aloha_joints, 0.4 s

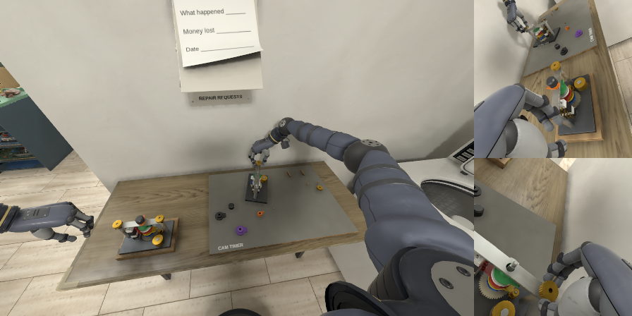R joints 79 47 -91 53 124 -62 -70, 640 -335 988, -1 -1 -100, 43 90 -1, 21, tips 15 28 124, 24 64 126, 7 64 125, -10 43 56, -22 42 51. L joints 75 74 -82 94 123 -65 -68, 482 329 1044, 1 -7 -100, -20 98 -7, 18, tips 15 -30 124, 24 -63 126, 6 -63 125, -10 -40 66, -21 -39 60. Torso joints 790. Base. Camera 129 -29 1511, 71 -27 -65, -35 -94 0
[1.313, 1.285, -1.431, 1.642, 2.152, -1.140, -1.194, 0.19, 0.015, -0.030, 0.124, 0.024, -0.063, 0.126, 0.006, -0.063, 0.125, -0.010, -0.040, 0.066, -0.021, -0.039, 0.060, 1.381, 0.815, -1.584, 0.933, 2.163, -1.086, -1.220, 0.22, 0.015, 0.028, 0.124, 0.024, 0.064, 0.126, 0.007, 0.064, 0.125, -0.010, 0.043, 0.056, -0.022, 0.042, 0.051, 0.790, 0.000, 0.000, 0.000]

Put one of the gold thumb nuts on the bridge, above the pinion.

[1.316, 1.283, -1.431, 1.639, 2.152, -1.144, -1.192, 0.19, 0.015, -0.030, 0.125, 0.024, -0.064, 0.126, 0.006, -0.064, 0.125, -0.010, -0.040, 0.066, -0.021, -0.039, 0.060, 1.507, 0.945, -1.814, 1.263, 1.924, -0.694, -0.487, 0.06, 0.016, 0.038, 0.121, 0.023, 0.059, 0.124, 0.006, 0.059, 0.123, -0.010, 0.043, 0.056, -0.022, 0.042, 0.051, 0.789, 0.000, 0.000, 0.000]
